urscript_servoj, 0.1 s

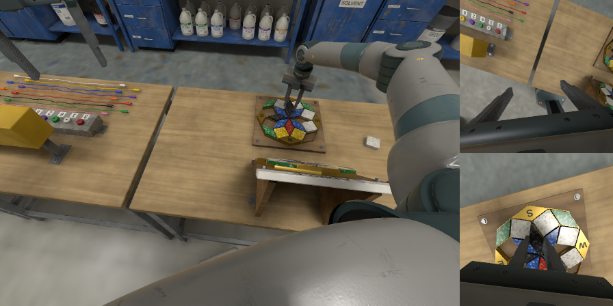R joints 76 49 -101 57 -86 66 58, 682 -536 68, 1 0 -100, -77 -64 0, 36. L joints 113 33 -95 92 -71 97 -121, 621 173 469, 0 0 -100, 0 -100 0, 128. Torso joints 863. Base. Head -20 57. Camera 123 -26 734, 51 -19 -84, -34 -94 0
servoj([1.3285, 0.8626, -1.7613, 0.9978, -1.5036, 1.1595, 1.0095]) # right
rq_move(183) # right
servoj([1.9675, 0.5767, -1.6587, 1.6091, -1.2355, 1.6868, -2.1042]) # left
rq_move(0) # left
set_torso([0.863])
set_base([0.000, 0.000, 0.0000])
set_head([-0.3492, 0.9941])

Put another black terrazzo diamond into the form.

servoj([1.3096, 0.8476, -1.7579, 0.9665, -1.4930, 1.1552, 0.9819]) # right
rq_move(254) # right
set_base([0.000, 0.000, 0.0002])
set_head([-0.3475, 0.9931])
